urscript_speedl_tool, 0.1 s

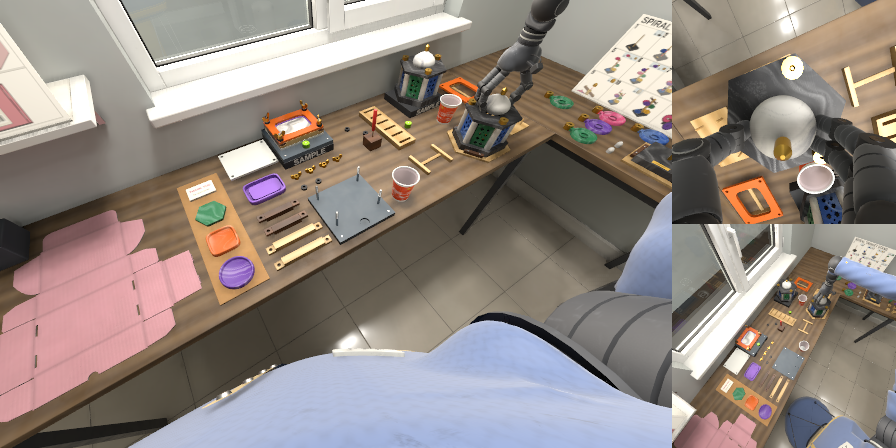R 535 490 820, 0 100 1, -99 0 -12, 75, tips 0 -52 176, 15 47 178, -15 44 178. Base. Camera 649, 0 83 56, 100 0 0

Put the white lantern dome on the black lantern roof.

speedl(in_tool([0.004, 0.000, 0.020, 0.00, 0.00, 0.00]), a=5)
rq_move(154)
set_thumb([0.000, 0.000, 0.000])
set_index([0.000, 0.000, 0.000])
set_middle([0.000, 0.000, 0.000])
set_base([0.000, 0.000, 0.00])
